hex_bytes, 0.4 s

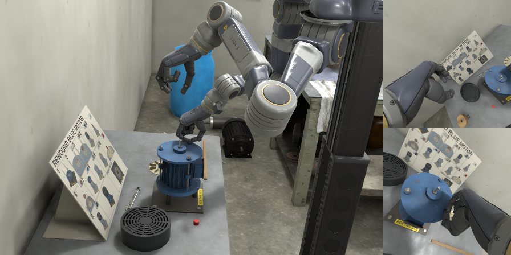R 32 707 1370, 0 100 0, -100 0 7, 0, tips 18 36 106, 19 56 109, 7 45 63, -10 43 56, -22 42 51. L -20 427 1144, -2 100 -1, 98 2 -19, 26, tips 15 -27 124, 24 -67 125, 7 -67 125, -10 -40 66, -21 -39 59. Base. Camera 898, 2 43 90, 100 -5 0

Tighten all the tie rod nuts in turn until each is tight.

8017F57FF809816B9EFFF800800800800800800800800800800800800800800800800800800800800800B9F800800800800800800800800800800800800800800800800800800
